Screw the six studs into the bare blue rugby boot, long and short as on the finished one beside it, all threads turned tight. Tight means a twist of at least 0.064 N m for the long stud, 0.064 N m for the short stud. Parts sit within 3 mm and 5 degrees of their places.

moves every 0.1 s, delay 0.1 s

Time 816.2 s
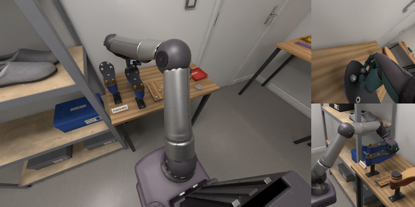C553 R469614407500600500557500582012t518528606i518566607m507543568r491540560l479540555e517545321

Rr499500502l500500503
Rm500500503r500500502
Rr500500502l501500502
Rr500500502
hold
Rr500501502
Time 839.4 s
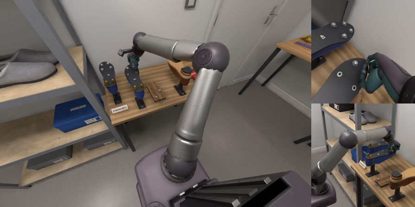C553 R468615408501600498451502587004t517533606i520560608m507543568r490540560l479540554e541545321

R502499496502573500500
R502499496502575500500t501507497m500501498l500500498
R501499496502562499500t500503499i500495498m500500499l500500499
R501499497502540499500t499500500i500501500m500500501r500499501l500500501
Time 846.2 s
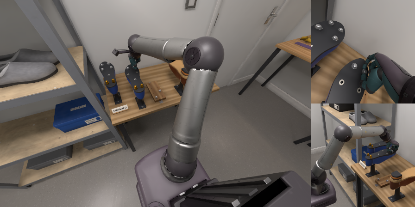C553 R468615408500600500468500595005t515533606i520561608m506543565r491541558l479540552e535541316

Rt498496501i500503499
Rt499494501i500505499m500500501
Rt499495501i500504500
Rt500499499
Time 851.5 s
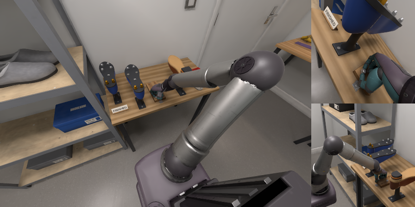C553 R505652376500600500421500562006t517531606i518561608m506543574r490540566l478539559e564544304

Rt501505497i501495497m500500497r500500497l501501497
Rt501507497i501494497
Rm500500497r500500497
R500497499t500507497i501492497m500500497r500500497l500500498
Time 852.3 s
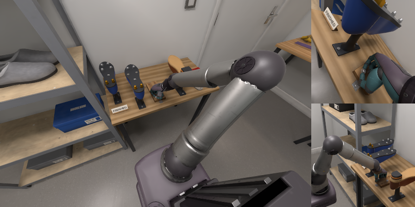C553 R505651376500600500421500562005t518532606i518560608m507543568r490540560l479540555e564543303

R500467499m500500497r500501497l500501498
R500457499
R500447499
R500440499m500501498r499501499l500501499
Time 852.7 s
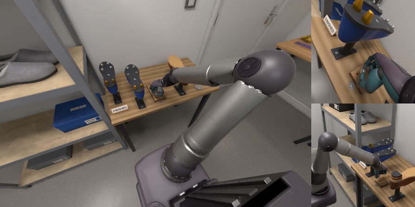C553 R505643376500600500421500562004t518532606i518560608m507543565r490541558l479541553e561539296

R500435499
R500433499
R497434500m500501500r500502499l500500499
R486441504
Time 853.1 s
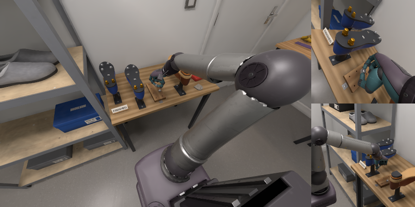C553 R505624376500600500421500562005t518533606i518560608m507544563r490542556l478542551e553533285

R472451509
R457467515
R446482519500500500500
R440493522
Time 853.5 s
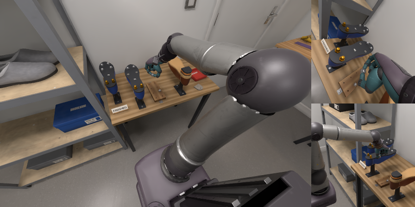C553 R498604379500600500421500562005t518533606i518560608m507545563r490543556l478542551e547531282

R438497523
R437499523
R439500522
R446504519
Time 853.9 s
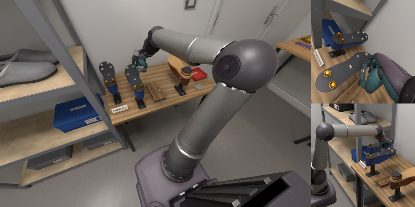C553 R479603386500600499421501562005t518533606i518560608m507545563r490543556l478542551e545534296

R456508515
R471513510
R483515505
R492512502
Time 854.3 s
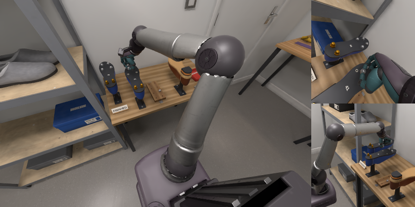C553 R464605391500600500421501562005t518533606i518560608m507545563r490543556l478542551e540537307

R497507500
hold
hold
hold
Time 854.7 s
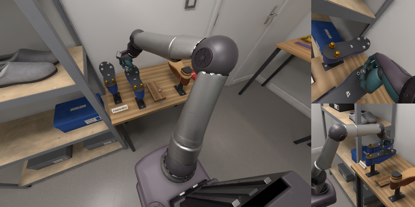C553 R462608392500600500421500562005t518533606i518560608m507545563r490543556l478542551e539538309

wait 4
R502499500
hold
hold
R501499499
hold
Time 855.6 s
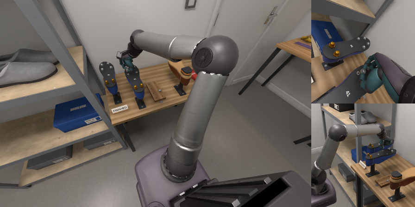C553 R462608392500600500421500562005t518533606i518560608m507545563r490543556l478542551e539538309

hold
R500505499t500508497i502491495
R499511499
R499513499
R500512499t501508496
R500509499
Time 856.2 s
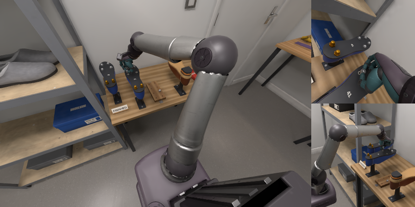C553 R461611392500600500421500562005t517533606i518560608m507545563r490543556l478542551e539538310

R501507499
R500504500
R501503499
R501502499
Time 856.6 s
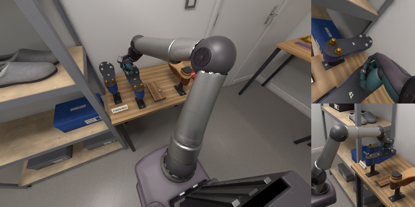C553 R461613392500600500421500562005t518533606i519560608m507545563r490543556l478542551e539539311

R500502499500503500500
R501501499500518500500
R501501498500534500500
R502501498500547500500
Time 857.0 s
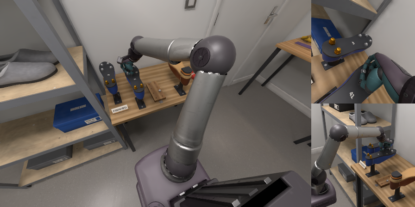C553 R461614392500600500425500566005t518533606i519560607m507545563r490543556l478542551e537538310

R502500497500553500500e455487469
R502500497501555500500
R502500497501558500500
R502499497502562500500
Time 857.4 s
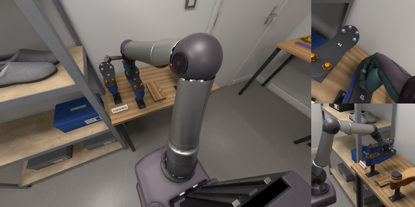C553 R462614392500600499469502595005t518533606i519561607m507545563r490543556l478542551e524533300

R501499497502567500500
R501499497502571499500
R501498497502561499500
R501497497502540499500
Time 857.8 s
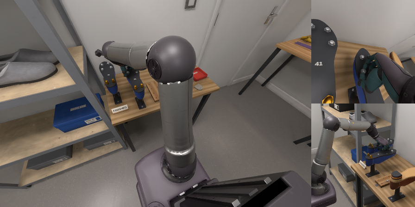C553 R462614391499600499538501592005t518533606i519561607m507545563r490543556l478542551e511535301

R501496498
R501495498500508500500
hold
hold
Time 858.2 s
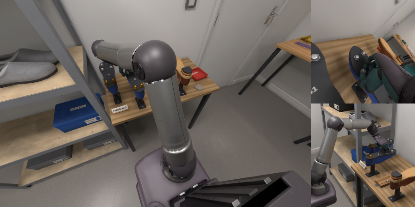C553 R462614391500600500567500574005t518533606i519560608m507545563r490543556l478542551e504538305

hold
R502496499
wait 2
R501498499t500504498i501495497
R500500499501496500500t499500500i500500501e504499502
R500500500500477500500t500498500i500502500
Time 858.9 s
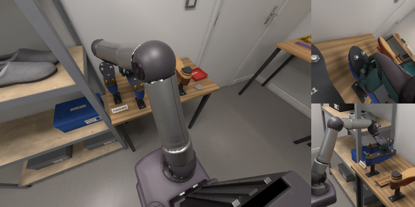C553 R462614390500600500568500573005t518533606i519561608m507545563r490543556l478542551e504539305

R500500500500455500500t500495500i500504500
R501500501500439500500t500494501i499504499
R501500500500433500500t500497500
R501499500501435500500t500499500i500502500
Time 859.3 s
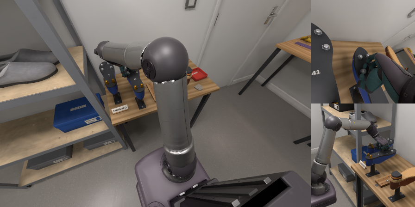C553 R462614391500600499544501590010t518530606i519564608m507545563r490543556l478542551e511535301

R501499501501439501500i500501500m500499505r500499502l500499501
R501498501501443501500m500500506r500498506l501498505
R501498502501445501500t499500500m500500506r500498504l501498504e545508523
R501498502501445501500m500500506r500498507l501498506
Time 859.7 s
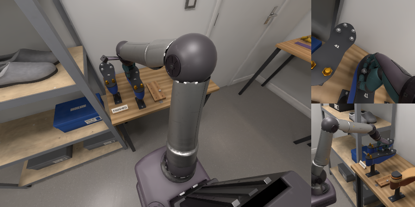C553 R462615391501600498475502597013t518527607i518566608m507544565r490543557l478542551e523533300

R501498502501442502500m500499505
R500497501500436502500i499501500l500500504
R500497501500439503500t500505500i500495500m500500502r500500503l500500502
R501497501500456503500
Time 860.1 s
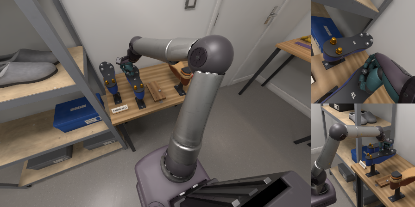C553 R461615391502600499418502557013t517528607i518566607m507544573r490540564l478539558e539540313

R502497500500475502500r500500501
Rt500498500i501495500
Ri500499500
Rt501501498i501496498m500500499r500500499l501500499
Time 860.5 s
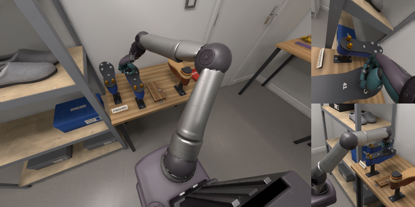C553 R461614392500600500402500521007t517531607i518562608m507544574r490540566l478539559e546548323

R501500499500508500500t501507497i501493496m500500497r500500497l501500497
R501500499500529500500t501509496i502492495
R502500498500549500500m500500497r500500497
R502500498501559500500t500508497i501491496m500500497r500500497l501501498
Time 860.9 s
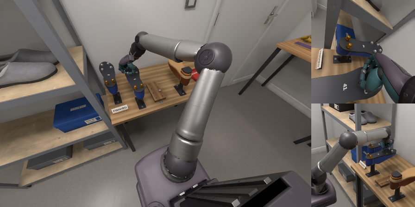C553 R461614392501600500405501530005t518532605i518560607m507544572r490540564l479539557e545546321

R502500498501561501500m500500497l501501498
R502499498501559501500m500500497r500500497l500501498
R502499498501558501500t501507497i502490496m500500497r500500497l500500498e454486465
R502499497501557501500
